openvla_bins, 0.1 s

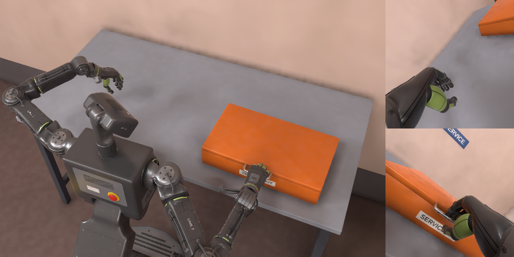R 254 191 1799, 24 15 96, 30 -95 7, 25, tips 15 27 125, 21 66 126, 4 68 126, -13 66 121, -28 69 109. L -355 -181 2026, 12 66 74, -79 51 -33, 24, tips 15 -27 124, 21 -66 125, 4 -66 125, -12 -67 122, -28 -69 109. Base. Camera 1562, -2 -67 -74

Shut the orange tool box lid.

127 128 127 128 128 128 65 128 128 128 128 128 128 128 127 128 128 128 128 128 128 128 128 128 128 128 128 128 64 128 128 128 128 128 128 128 128 128 128 128 128 128 128 128 128 128 128
